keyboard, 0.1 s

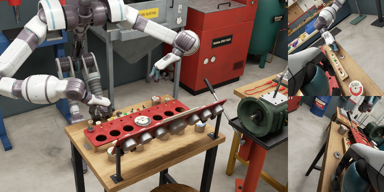R -189 983 1400, 8 100 3, 95 -8 31, 12, tips 25 34 133, 26 80 135, 9 54 90. L 118 822 1528, -1 100 -1, 89 1 46, 21, tips 24 -30 133, 25 -87 135, 8 -55 93. Base. Camera 1806, 1 51 86, 100 -3 0

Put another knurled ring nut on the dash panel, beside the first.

R> x12 index 0 -1 0 middle 0 0 -2
